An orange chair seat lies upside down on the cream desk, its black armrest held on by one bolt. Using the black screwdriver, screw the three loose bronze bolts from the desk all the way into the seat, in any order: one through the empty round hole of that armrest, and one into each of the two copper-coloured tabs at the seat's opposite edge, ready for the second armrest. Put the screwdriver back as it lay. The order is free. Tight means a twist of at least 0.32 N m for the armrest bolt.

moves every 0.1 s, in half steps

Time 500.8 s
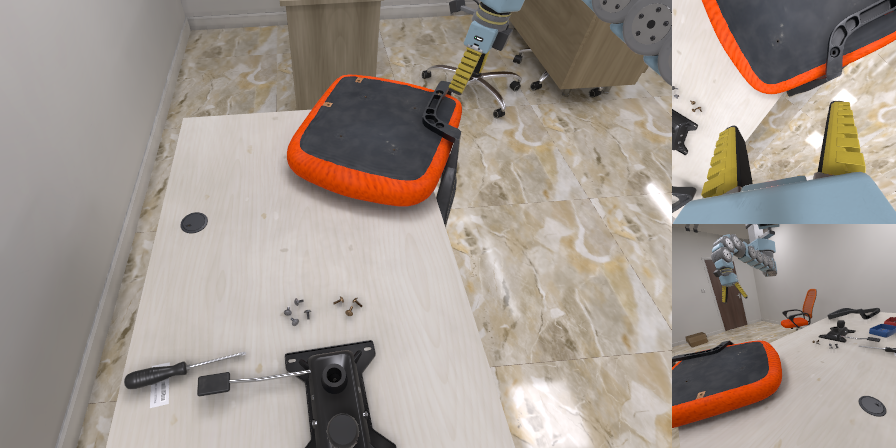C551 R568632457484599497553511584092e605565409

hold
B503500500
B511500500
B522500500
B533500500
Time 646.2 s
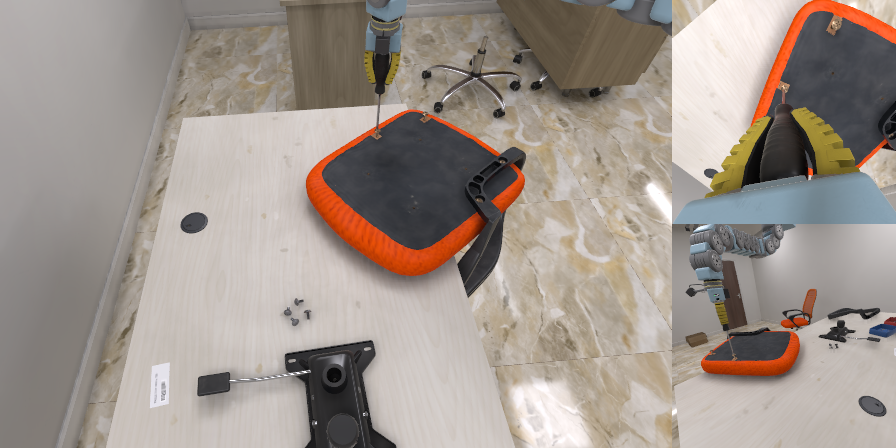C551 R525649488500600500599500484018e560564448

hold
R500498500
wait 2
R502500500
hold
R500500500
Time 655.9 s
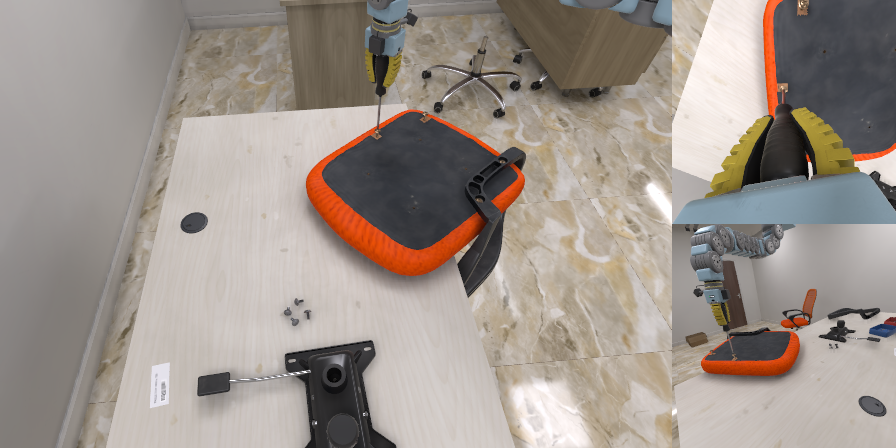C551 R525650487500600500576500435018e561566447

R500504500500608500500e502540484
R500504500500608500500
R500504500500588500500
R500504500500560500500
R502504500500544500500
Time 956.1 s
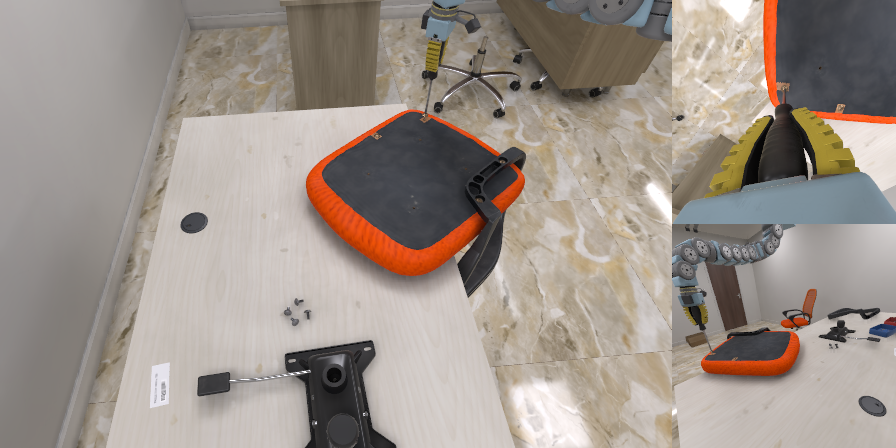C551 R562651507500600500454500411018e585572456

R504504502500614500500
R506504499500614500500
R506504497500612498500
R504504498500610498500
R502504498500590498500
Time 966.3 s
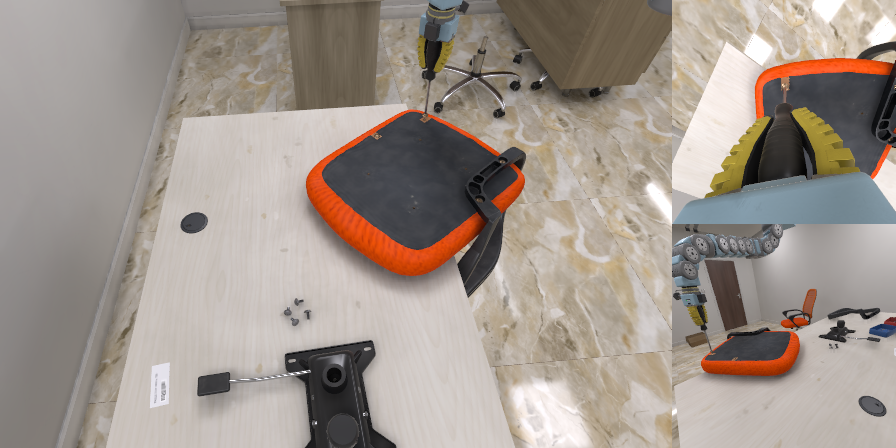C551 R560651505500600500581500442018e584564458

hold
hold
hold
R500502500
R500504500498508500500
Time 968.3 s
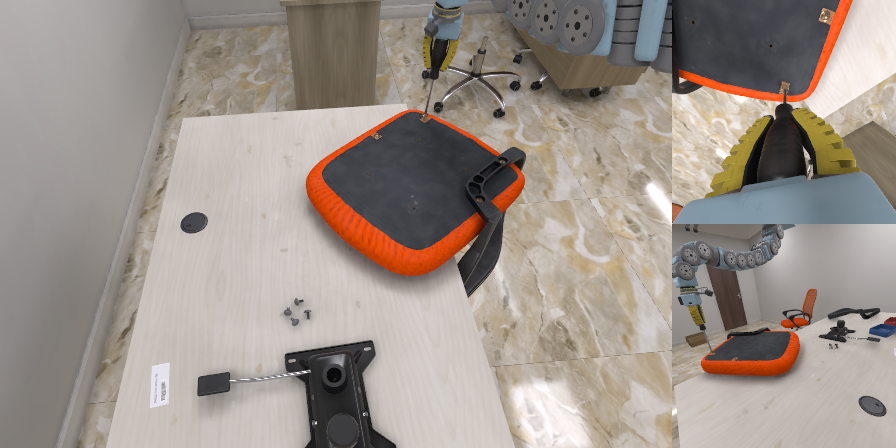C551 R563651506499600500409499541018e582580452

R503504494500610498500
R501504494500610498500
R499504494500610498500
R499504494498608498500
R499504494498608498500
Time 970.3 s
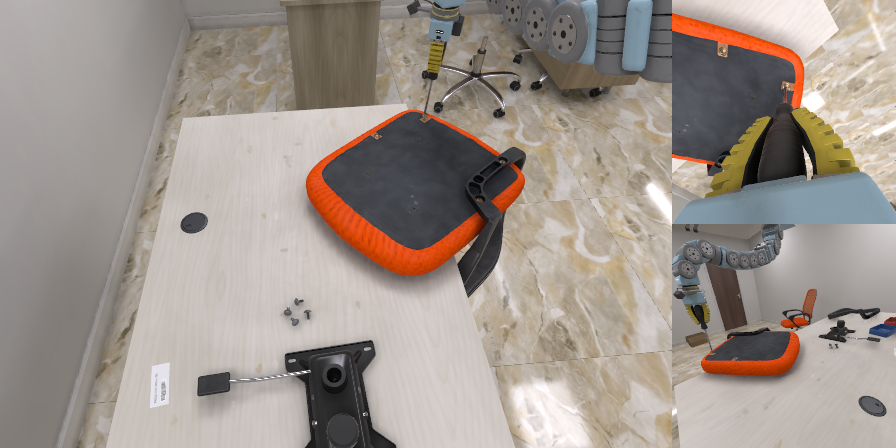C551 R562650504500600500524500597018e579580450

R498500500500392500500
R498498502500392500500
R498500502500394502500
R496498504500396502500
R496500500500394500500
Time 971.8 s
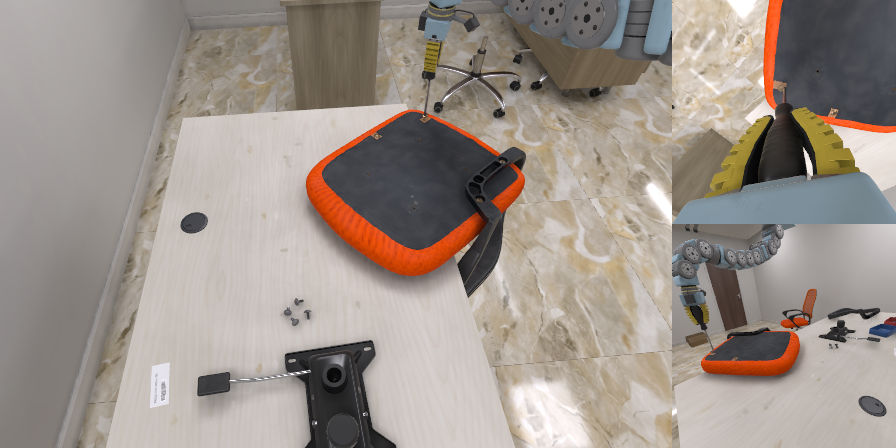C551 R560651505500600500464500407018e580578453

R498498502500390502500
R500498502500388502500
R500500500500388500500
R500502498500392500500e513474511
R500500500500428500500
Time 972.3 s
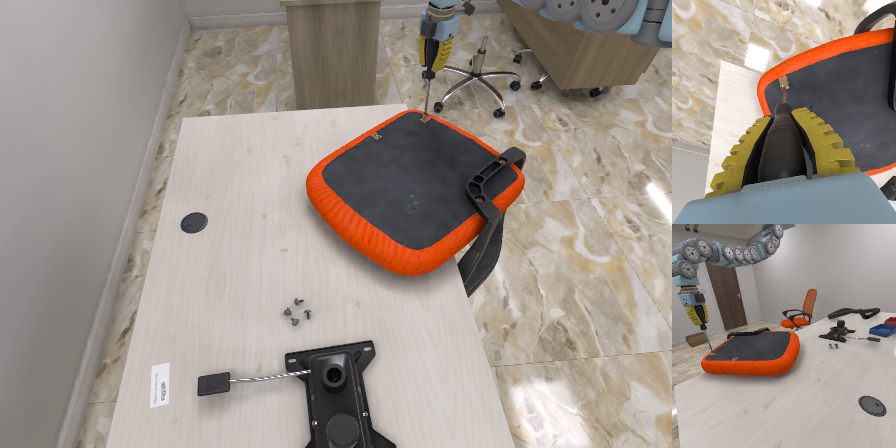C551 R560651505500600500564499424018e583573455

hold
R500498500500496502500
hold
hold
hold
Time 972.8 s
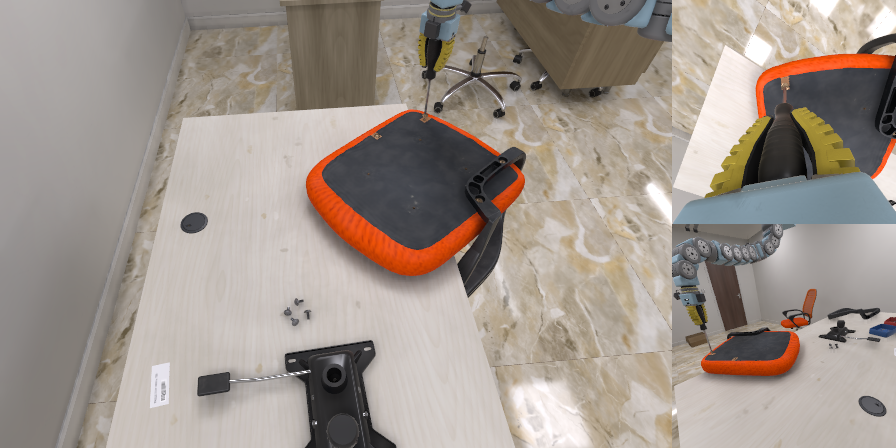C551 R560651506500600500580500439018e584572455

hold
hold
R498498500
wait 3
R502500500
R504500502
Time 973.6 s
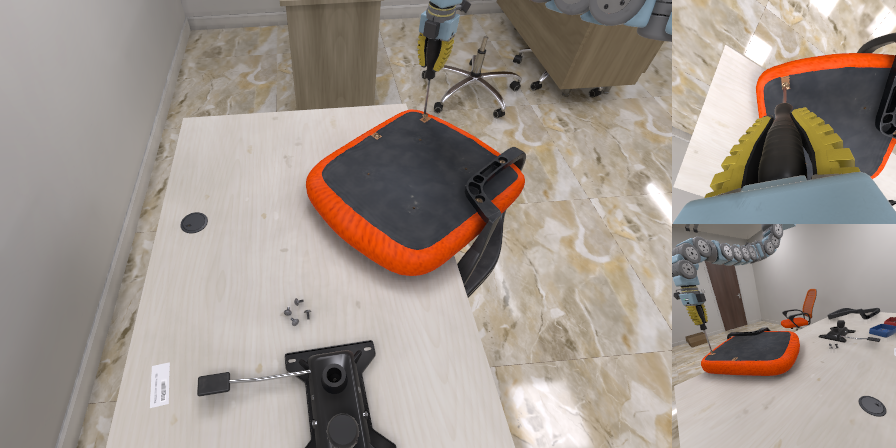C551 R560651506500600500580500439018e584572455

hold
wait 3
R500500500
hold
R500502500
hold
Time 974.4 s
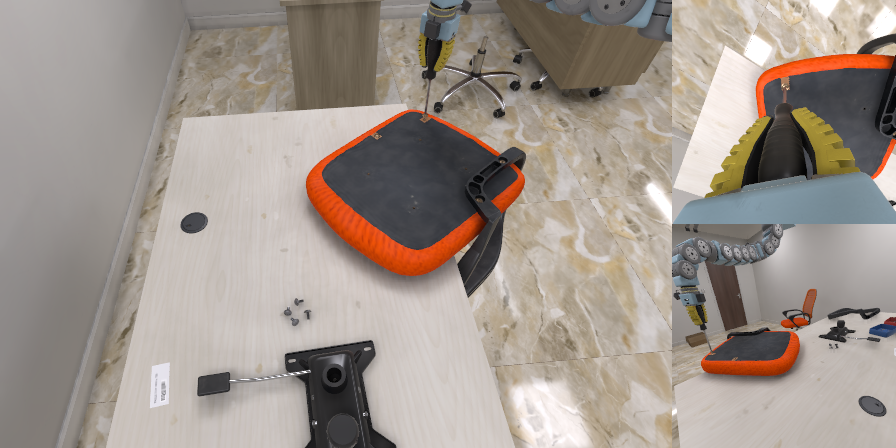C551 R560651506500600500580500439018e584572456

hold
hold
R502500500
hold
hold
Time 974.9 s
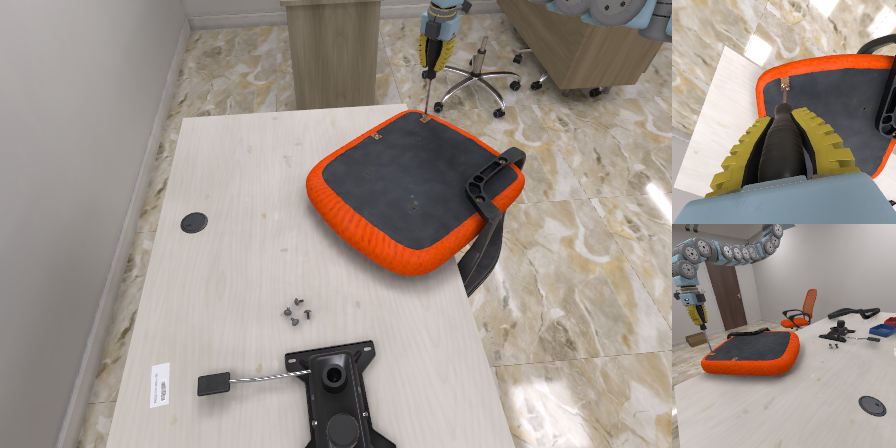C551 R560651506500600500580500439018e584573455

R500502500
hold
hold
R500500500
R498500500
R496500502
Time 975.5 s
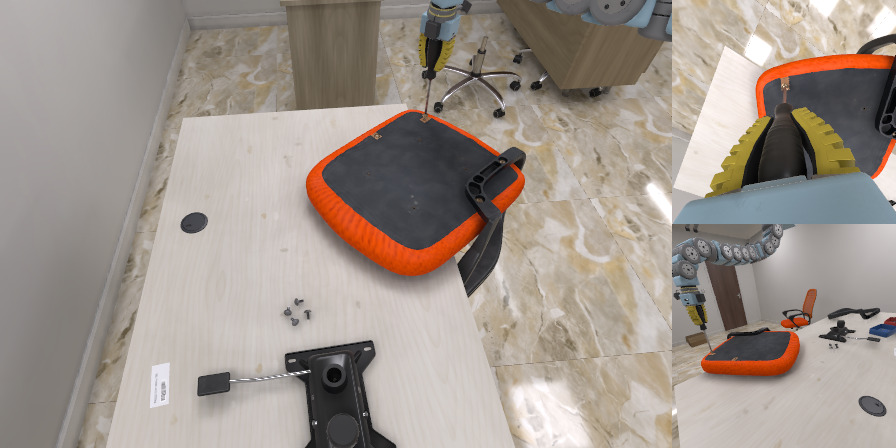C551 R560651506500600500579500439018e584572456

hold
R498500502
hold
hold
hold
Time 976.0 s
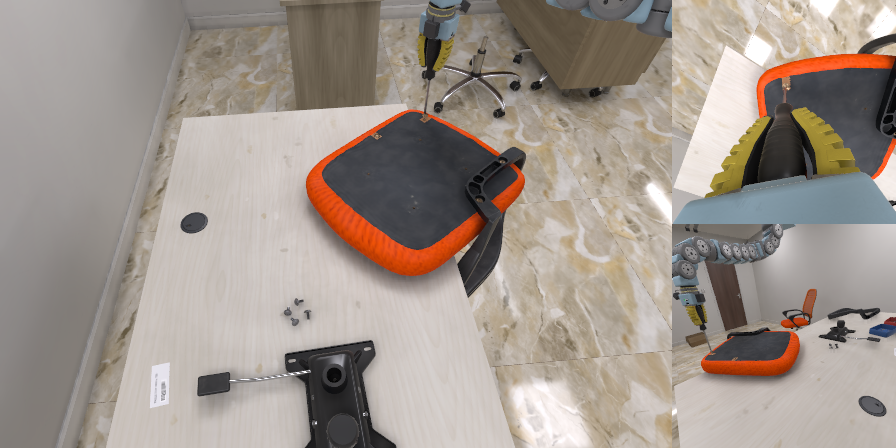C551 R560651506500600500580500439018e584571456

R500500500
R500498498
R502498498
R504498498
hold
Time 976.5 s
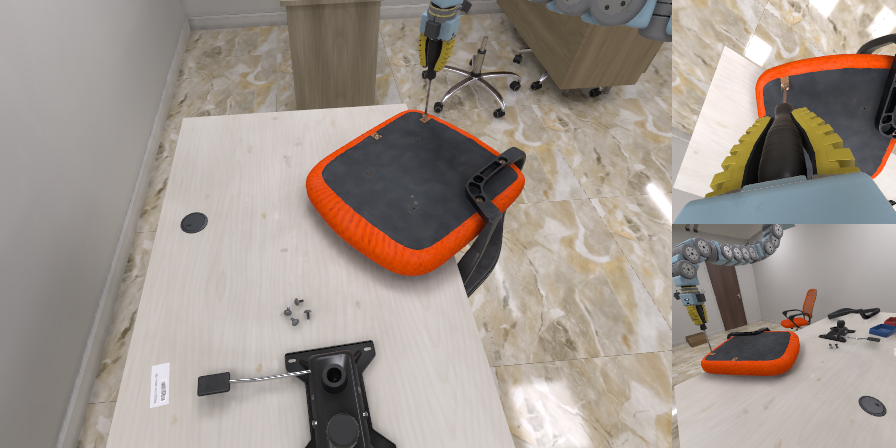C551 R560651506500600500579500439018e584573455

hold
hold
hold
R500500502
hold
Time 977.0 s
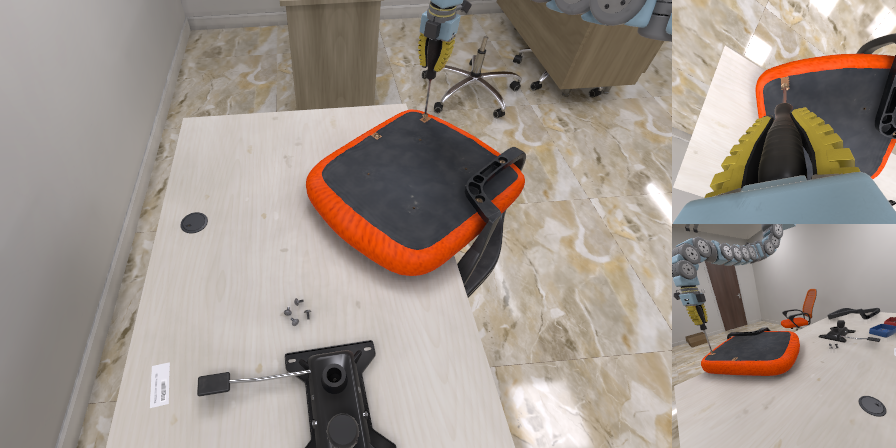C551 R560651506500600500580500439018e584572455

R500500502
R500502502500502500500
R500502502500514500500
R500500500500520500500
R500500500502488500500
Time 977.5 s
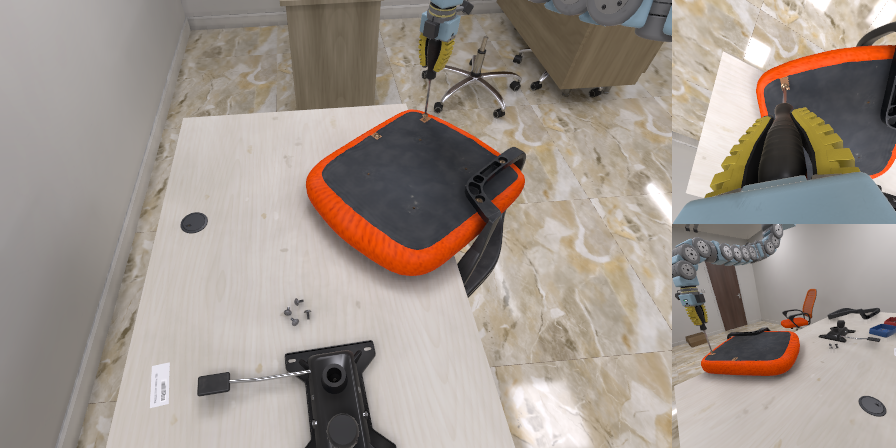C551 R560651506500600500575500434018e584573456

R500500500502458500500
R500498502500480500500
R500496502500512500500
R498500500500516500500
R500502500
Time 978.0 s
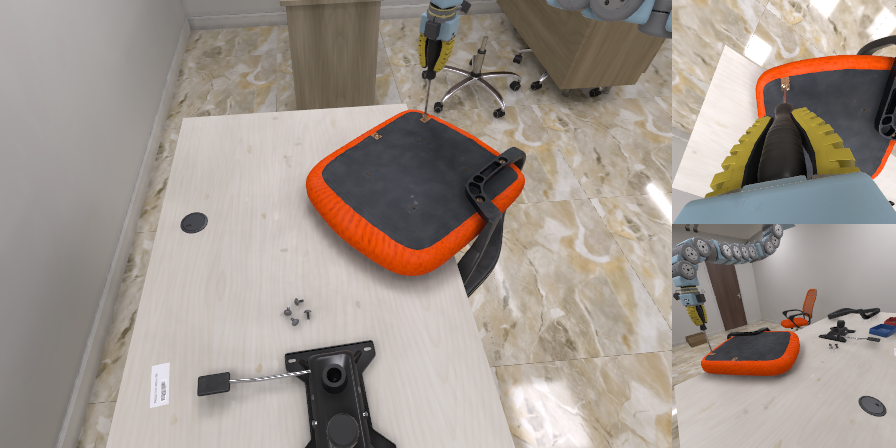C551 R560651506500600500580500440018e584571456

hold
hold
R500502500
R500504500500508500500
R500504502500550500500
R500502504500592500500
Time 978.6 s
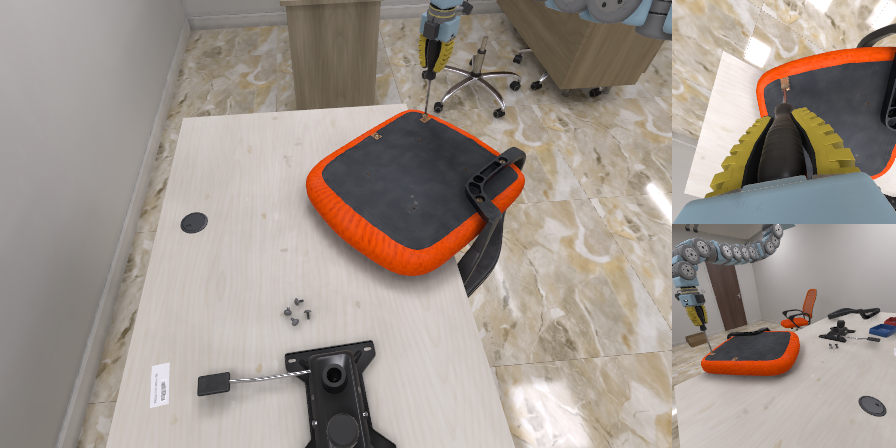C551 R560652506500600500575500433018e584573456

R500502504502610498500
R502502504502614498500
R504502504500612500500
R504502502500610500500
R504502500500608498500
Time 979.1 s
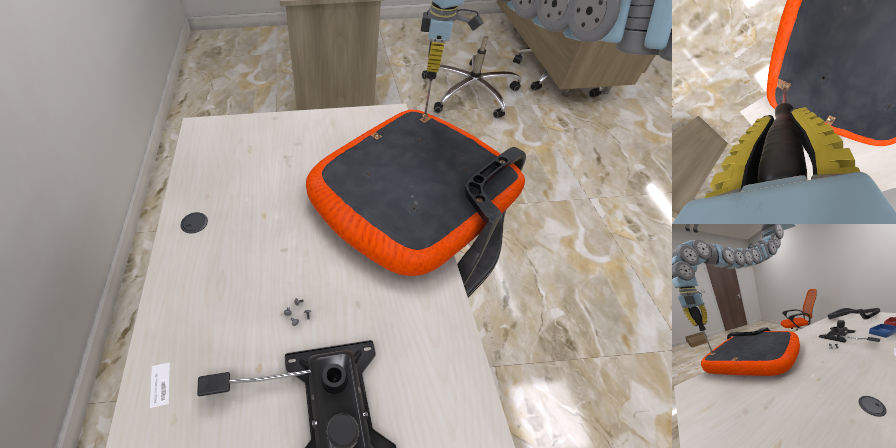C551 R561652507499600500470500405018e581577454

R504502498500608498500
R506502497500608500500
R506502497500608500500
R504502500498608500500
R502502500498610500500
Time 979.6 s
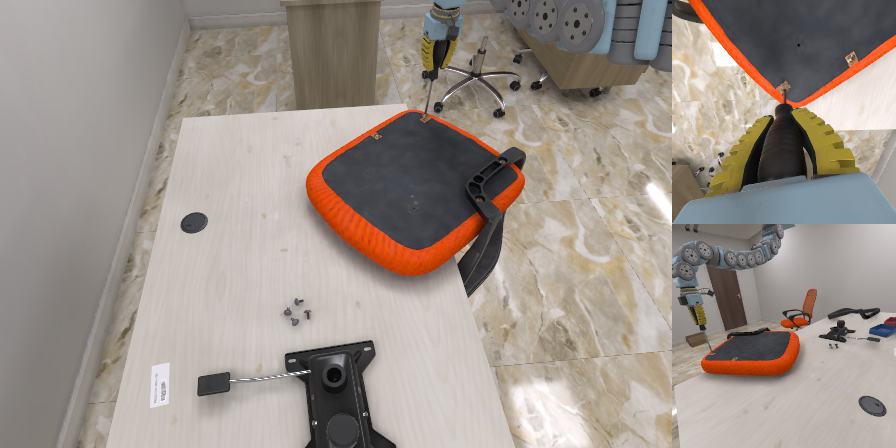C551 R562652507499600500405500468018e581579453

R502502496500610498500
R502502496500608498500
R502502498500592500500
R502502498500562500500
R500502498500542500500
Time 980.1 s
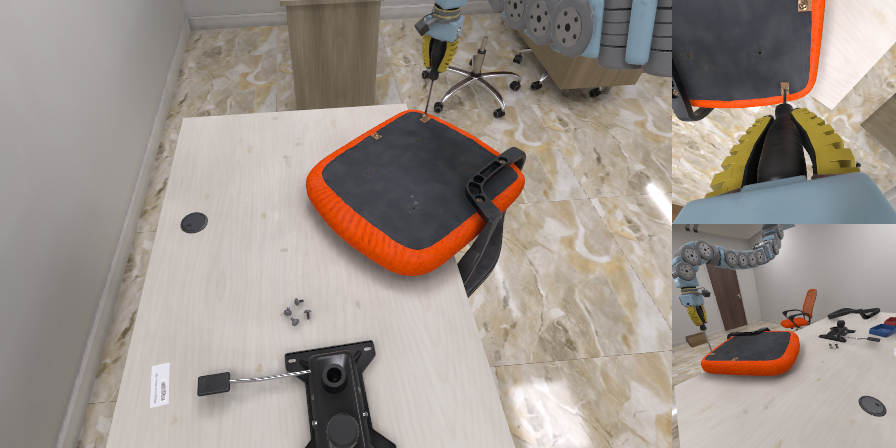C551 R563652506499600500421499562018e580579452

R500502498500538498500
R500502498502536498500
R502502498500536500500
R502502500500536500500
R500502498500536498500
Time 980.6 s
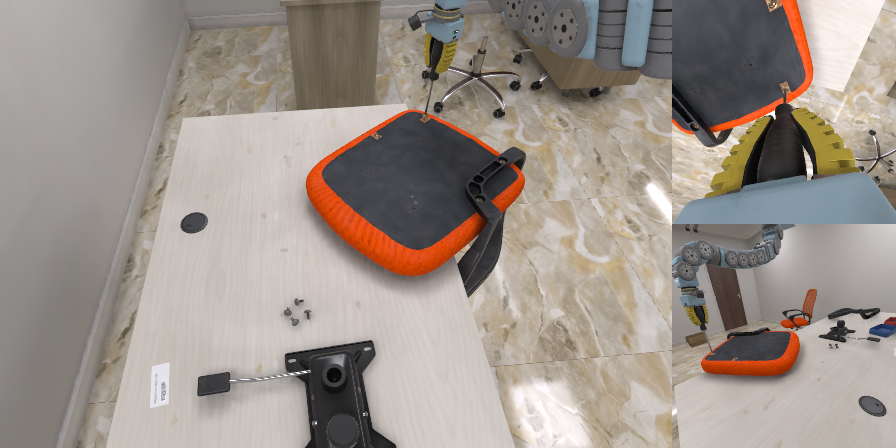C551 R563652506499600500448500585018e579579451

R500502498500536498500
R500502498500538500500
R500502498500538500500
R500502498500536498500
R500502498500544498500
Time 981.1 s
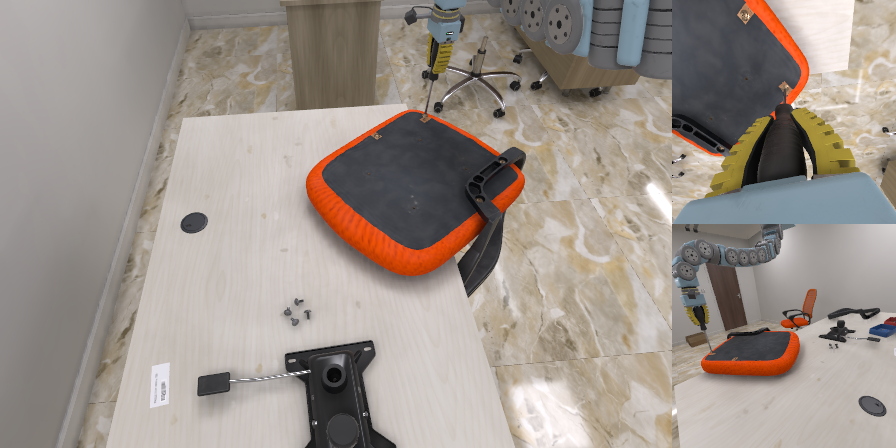C551 R562652505500600500481500598018e577577451

R500502496500570500500
R498502496500594500500
R496502496500602498500
R496502496500600498500
R498502496500568498500
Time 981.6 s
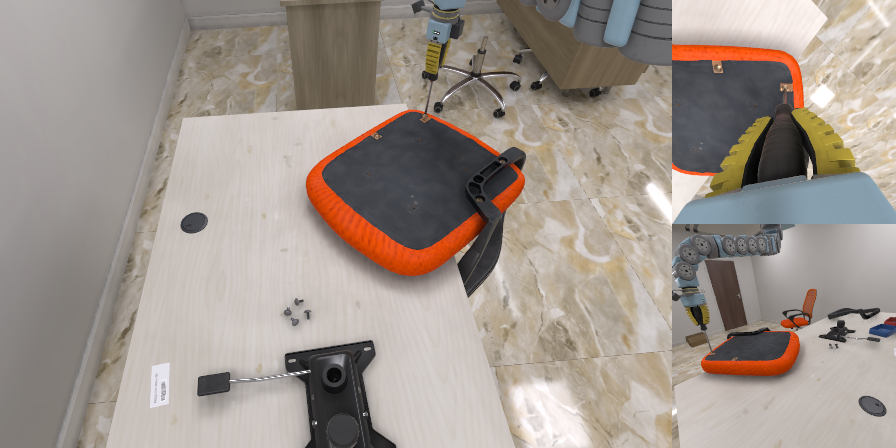C551 R562652505499600500553500585018e573566452

R500502496500526498500
hold
hold
R502498498498488500500
R502494498498476500500
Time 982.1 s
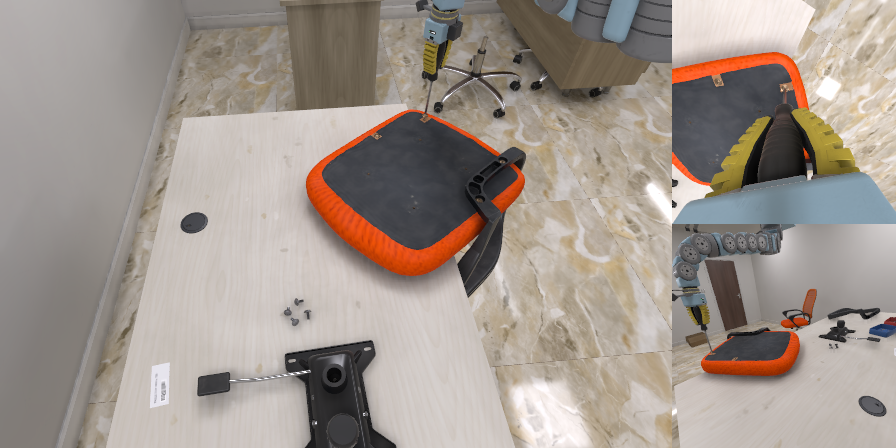C551 R562652505500600501567500575018e572565452

R500490498498482500500
R500492500498486498500
R500496502500454500500e504514496
R500500502500414500500
R498500502500396500500e515544492
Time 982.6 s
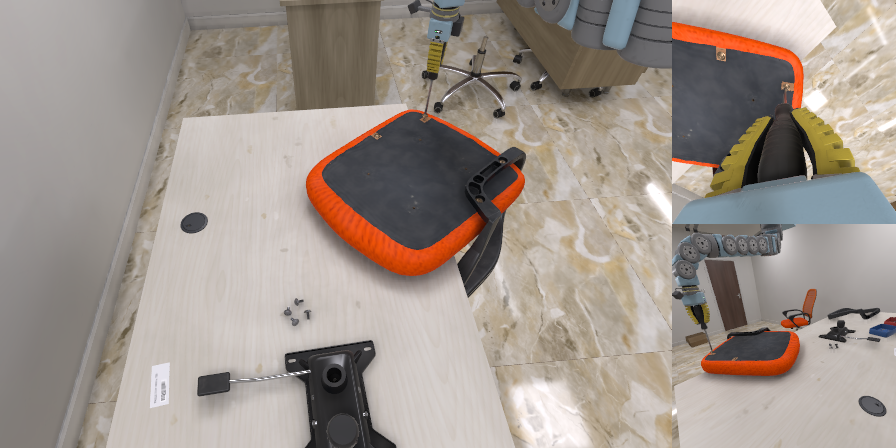C551 R562651505500600500529500596018e572567452

R496498504500392500500
R496502500500390502500
R496500502500390502500
R500502502500390500500
R498498504500388502500
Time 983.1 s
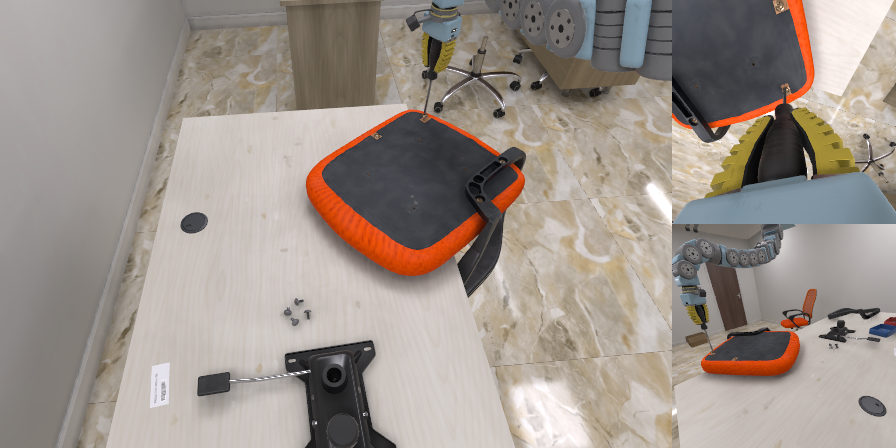C551 R561651505501600500431501572018e577578451

R498496504500390502500
R500500502500390500500
R498502500498390500500
R500500502500390500500
R498498502500388500500
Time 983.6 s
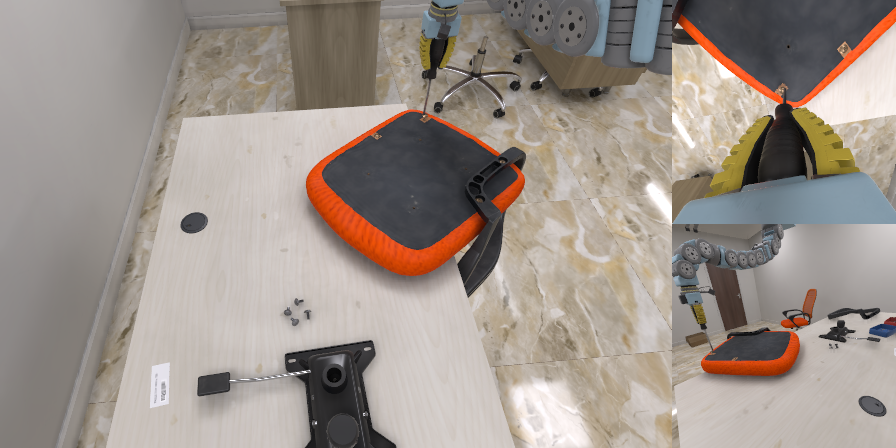C551 R561650506500600500403500475018e579579452

R498500500500388500500
R498498502500390500500
R500500502500390500500
R498500502500390500500
R498498500500390500500
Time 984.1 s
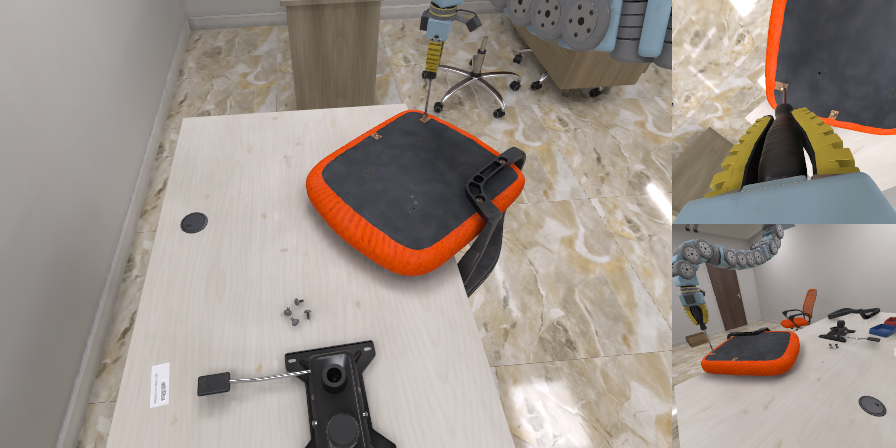C551 R561651506500600500466500406018e580578453

R500498502500390500500
R500500502500390500500
R500498502502390502500
R498500498500394502500
R500502500500432500500
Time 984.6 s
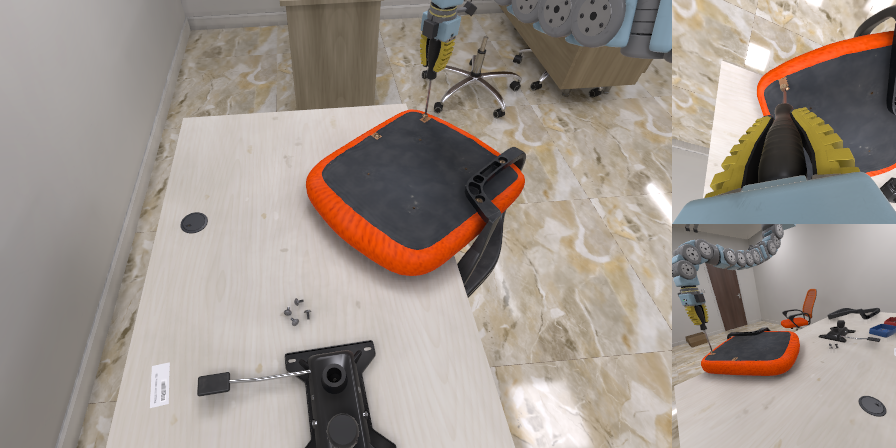C551 R561651505500600500572500431018e582578453

R500498502500476500500
R502500498500496500500
hold
hold
R498498502
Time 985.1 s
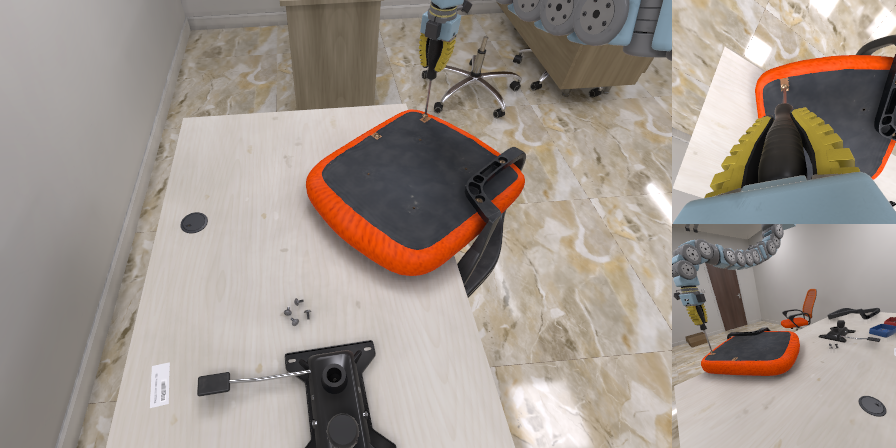C551 R561651506500600500580500439018e582578453

R498500502
R500502502
R500504500
hold
hold
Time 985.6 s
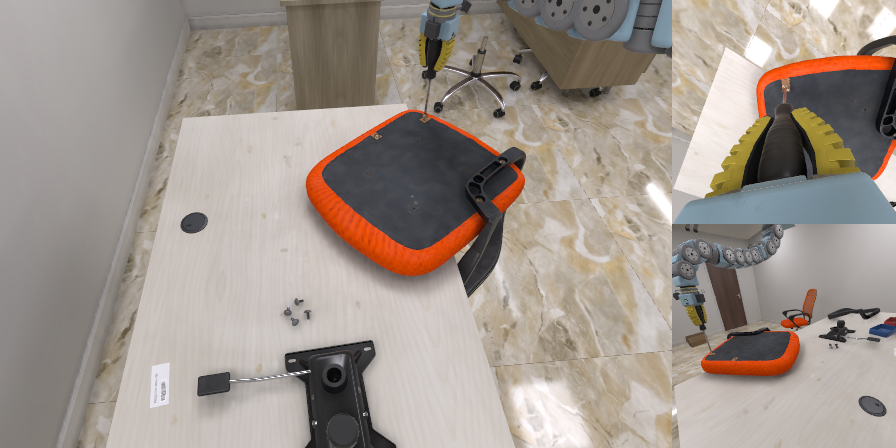C551 R560651506500600500579500439018e582577454

R502502498
R502500496
hold
hold
R500502500
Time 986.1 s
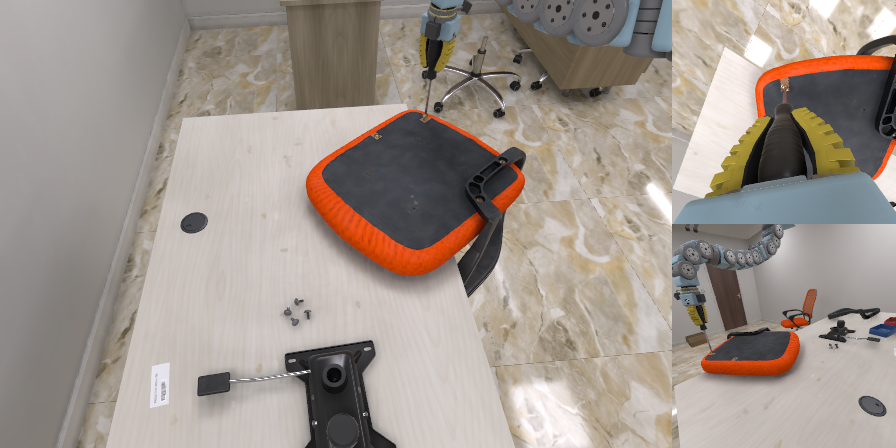C551 R561651506500600500579500439018e582578453

hold
hold
hold
R498502502
R498500504
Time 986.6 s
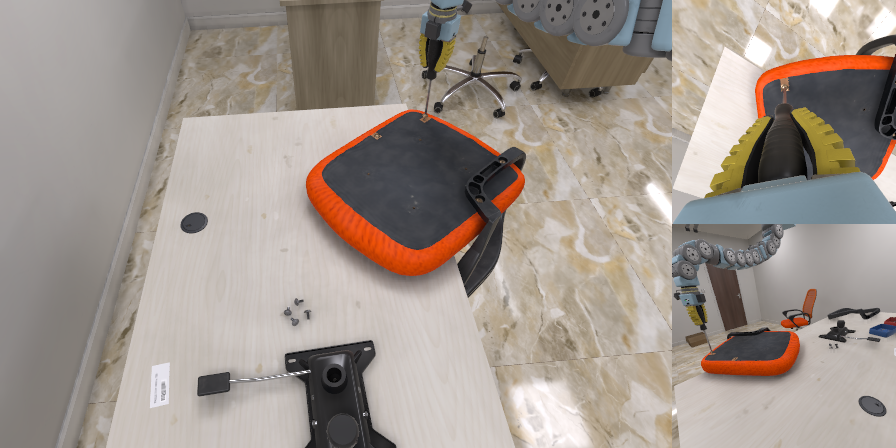C551 R561651506500600500579500439018e582577453

R498500504
R500502500
hold
R500502500
hold
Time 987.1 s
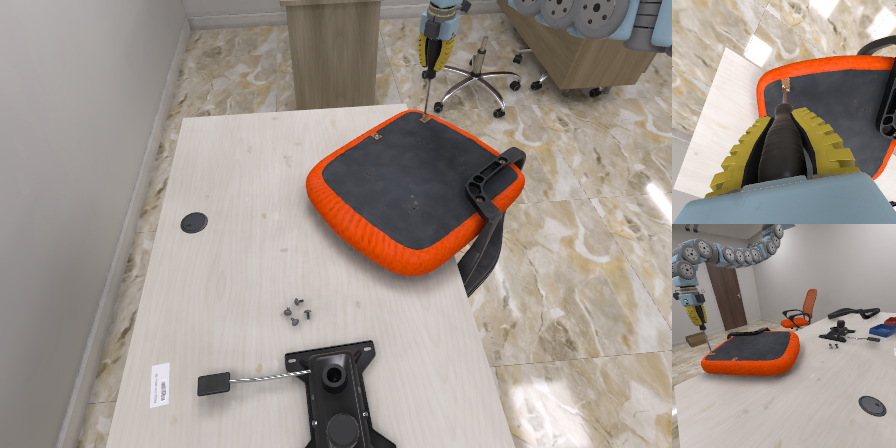C551 R560651506500600500579500439018e582576454

hold
R502502498
R502500496
hold
R500502498
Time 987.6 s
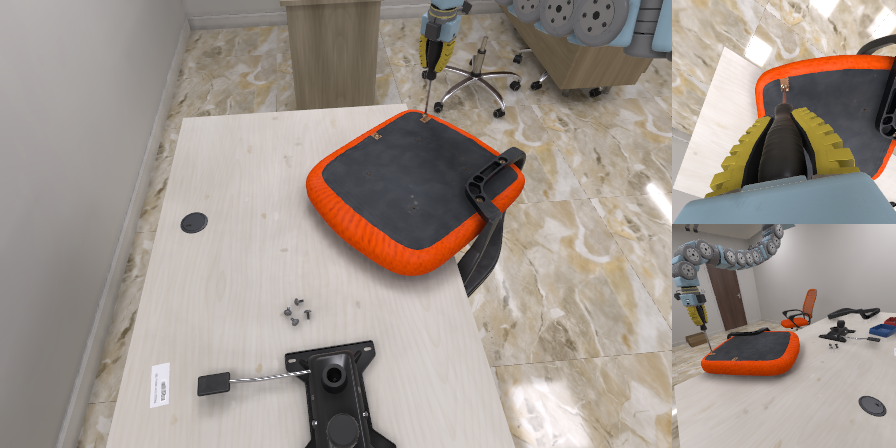C551 R561651506500600500579500439018e582578453

hold
hold
hold
R500502502
R500504502500506500500
R500502502500546500500
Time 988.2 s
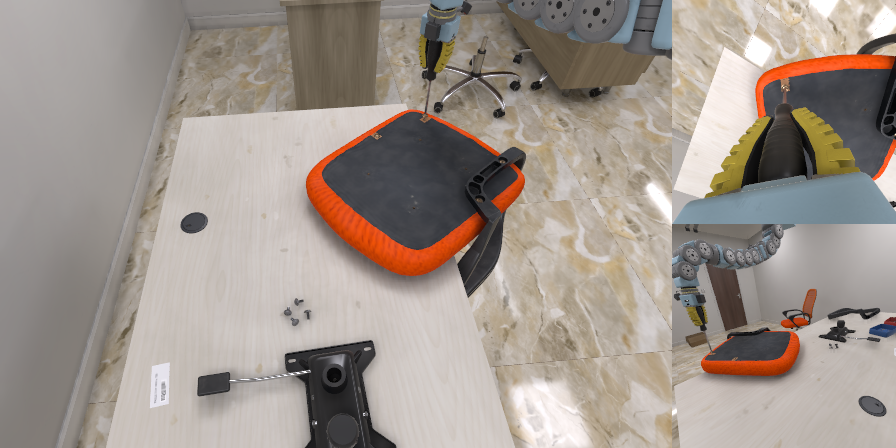C551 R560652506500600500578500438018e582577454

R502502502500588500500
R502502502500604500500
R502502502500608500500
R502502500500608498500
R504502500500608498500
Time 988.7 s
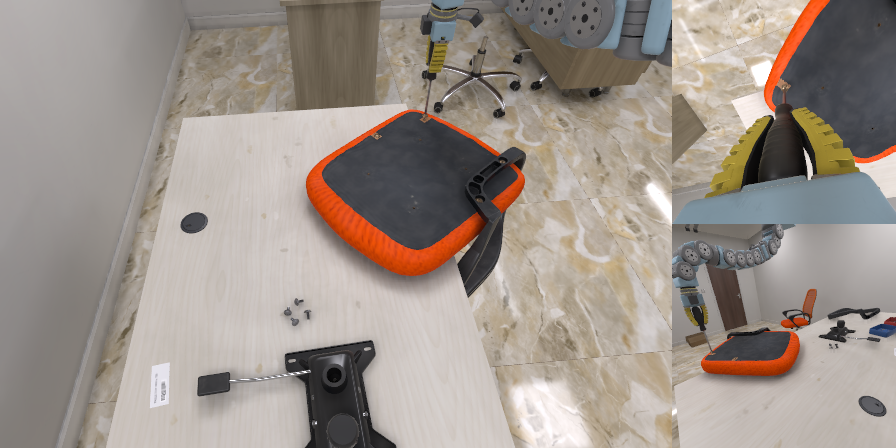C551 R561652507499600500505500400018e581579453

R504502500500608500500
R504502500500610500500
R502502500498610500500
R502502500498608500500
R502502498500608500500
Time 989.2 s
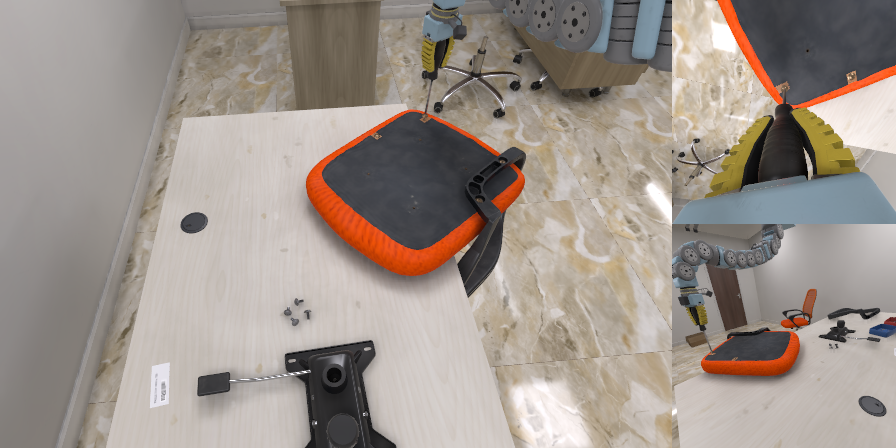C551 R562652507500600500416500445018e580579453

R502502496500610500500
R502502498500610500500
R502502498498608500500e486480500
R502502498500608500500
R500502496500612498500
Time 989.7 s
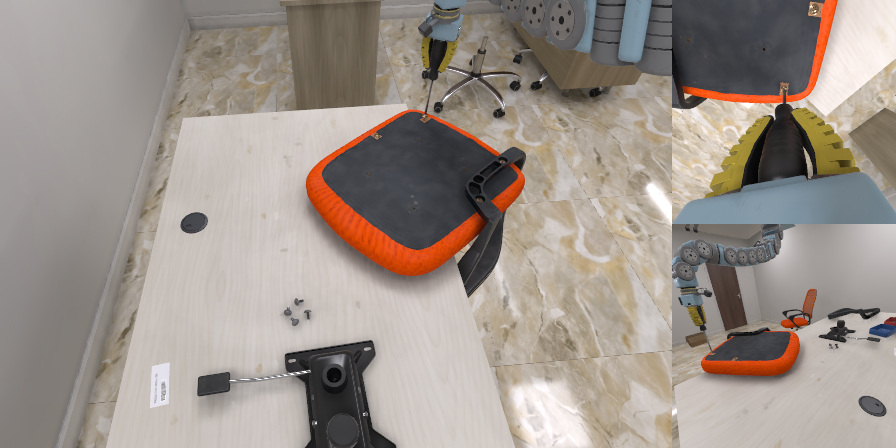C551 R562652506499600500411499546018e578576452

R500502496500612498500
R500502496500608498500
R499502494500604498500
R500502496500606500500
R500502496500608500500
